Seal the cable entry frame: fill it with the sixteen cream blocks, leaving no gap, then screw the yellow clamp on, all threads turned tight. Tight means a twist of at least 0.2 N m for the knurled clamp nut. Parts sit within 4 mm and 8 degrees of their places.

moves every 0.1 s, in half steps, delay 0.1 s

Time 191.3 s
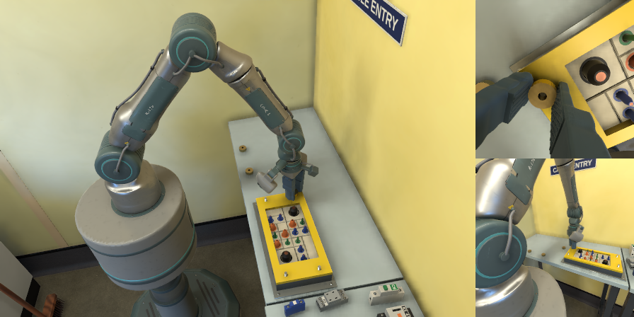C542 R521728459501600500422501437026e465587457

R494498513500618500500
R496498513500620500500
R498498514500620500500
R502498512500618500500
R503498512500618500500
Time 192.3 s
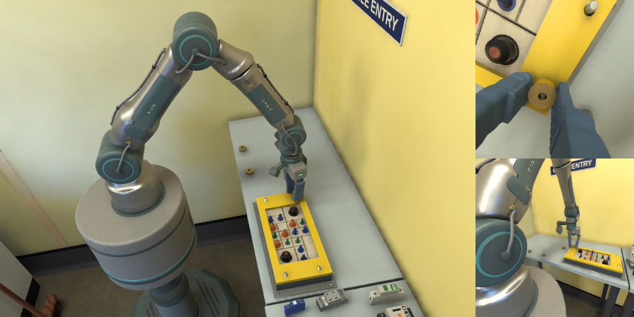C542 R524728465501600500486500599026e466588460

R508498497500620500500
R507498495500620500500
R505498493500620500500
R503498492500618500500
R501498490500620500500
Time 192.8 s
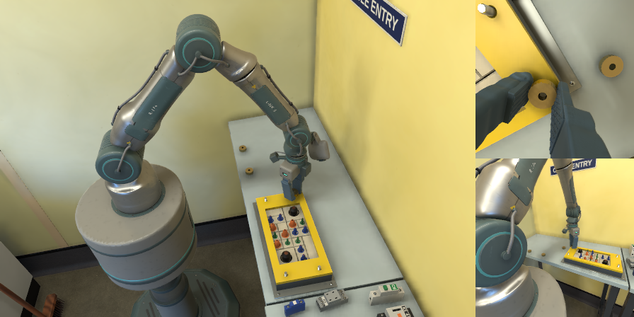C542 R527728463500600500579500561026e468589459

R499498490500620500500
R497498488500620500500
R495498489500618500500
R493498491500618500500
R489498491500620500500
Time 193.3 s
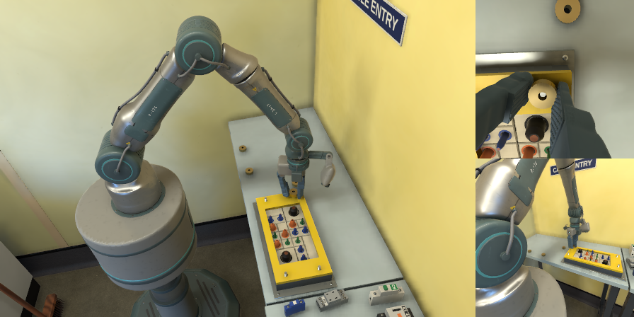C542 R527728460501600500592500461026e468589457

R489498493500616500500
R489498495500596500500
R490498499500570500500
R494498501500538500500
R496498501500514500500
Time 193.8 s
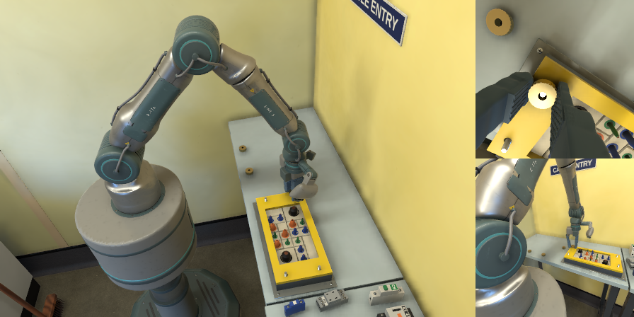C542 R525728458501600500533500406026e467588456

hold
hold
R498498502500500500512
hold
hold
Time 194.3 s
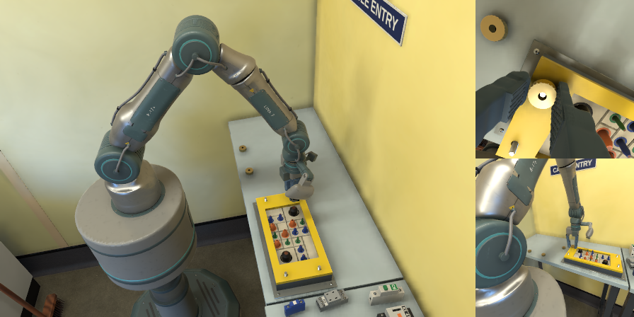C542 R525728458501600500531500405037e467588456

hold
R500498500500490500500
R503496496500474500500
R508496497500444500500
R511496505500410500500
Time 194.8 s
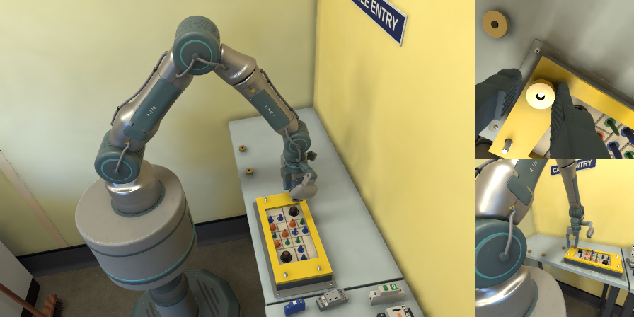C542 R526728458500600500549500413039e467589456

R510498513500386498500
R508498517500376498500
R504498518500374498500
R503496520500374500500
R497496521500374500500
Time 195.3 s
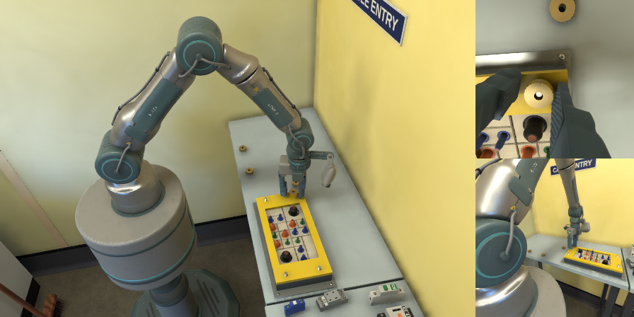C542 R528728461501600500600499500039e468590458

R492496519500374500500
R488498518500376500500
R486498516502376500500
R481498512502374500500
R479496507500374500500
